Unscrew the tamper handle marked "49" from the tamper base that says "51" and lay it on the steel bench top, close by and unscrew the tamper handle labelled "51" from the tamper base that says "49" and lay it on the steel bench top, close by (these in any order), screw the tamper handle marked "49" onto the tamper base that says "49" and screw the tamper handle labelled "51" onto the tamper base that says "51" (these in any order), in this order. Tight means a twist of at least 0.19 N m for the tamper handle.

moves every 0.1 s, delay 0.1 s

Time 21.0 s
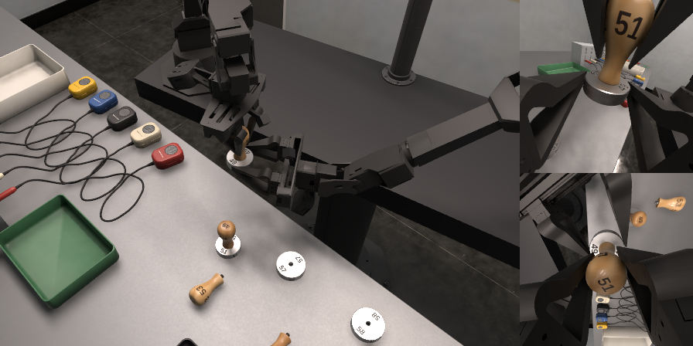C550 R490637380502600497468498405027 L487645382402501522522502598049

R502485500494419502500
R503485500494420502500
R502485500494420502500
R502485500494420502500
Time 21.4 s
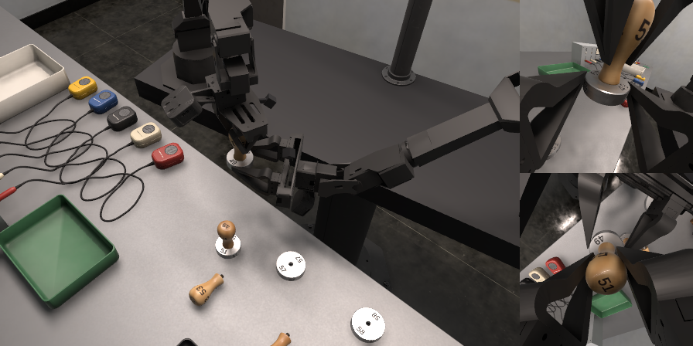C550 R490637380502600497555496416027 L487645382402501522522502598049

R502486500494420502500
R502486500494420502500
R502486500494420502500
R502486500494420502500
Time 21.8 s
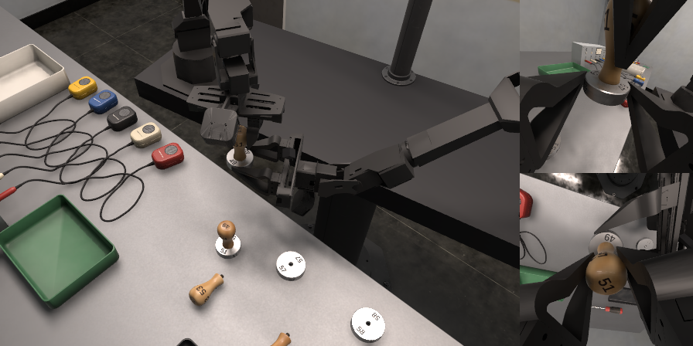C550 R490637380502600497600498501027 L487645382402501522522502598049

R502486500494420502500
R503486500494420503500
R502486500494420503500
R502486500494420503500
